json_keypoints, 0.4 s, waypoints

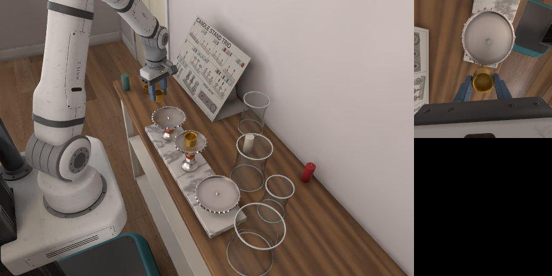R 407 283 177, 0 0 -100, -92 -38 0, 41. Base. Camera 117 -595 865, 36 62 -70, 89 -45 6
{"arm": {"points": [406.9, 283.3, 296.8, 435.2, 295.2, 176.8, 378.5, 271.6, 176.8]}, "base": [0.0, 0.0, 0.000]}

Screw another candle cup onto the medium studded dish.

{"arm": {"points": [415.4, 218.7, 286.8, 433.5, 239.1, 166.7, 396.6, 197.7, 166.9]}}
